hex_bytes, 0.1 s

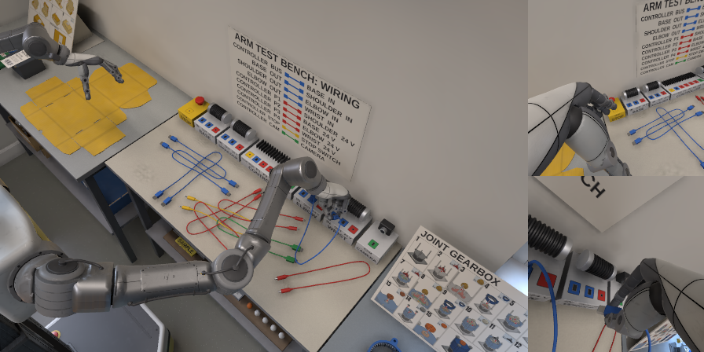R 225 1118 703, 11 94 -34, 95 1 32, 3, tips 16 37 134, 18 64 135, 7 48 68, -11 47 59. L -540 936 1095, 31 90 -31, -71 0 -71, 104, tips 9 10 133, 25 -112 135, 6 -113 135, -11 -113 131. Base. Camera 2058, 0 79 61, 100 0 0

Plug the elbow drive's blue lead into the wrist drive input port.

83380F8007BC744778FFF800800800800800800800800800800800800800800800800800800000800800800800800800800800800800800800800800800
